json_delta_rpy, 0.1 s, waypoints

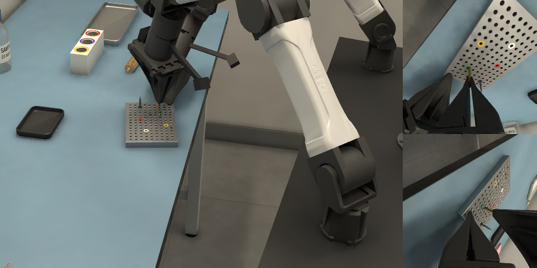R 456 -33 23, 18 71 -68, 16 66 73, 0. L 464 11 49, 30 -17 -94, 49 87 0, 3. Camera 66 1122 717, 22 -81 -54, -95 -30 6

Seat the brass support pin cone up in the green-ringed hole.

{"right": {"position": {"x": 0.4, "y": -0.3, "z": 0.0}, "rotation": {"roll": -0.7, "pitch": 0.1, "yaw": -0.4}, "grip": 0.01}, "left": {"position": {"x": -1.7, "y": 0.2, "z": -3.7}, "rotation": {"roll": 0.0, "pitch": 0.3, "yaw": -0.3}, "grip": 0.00}}
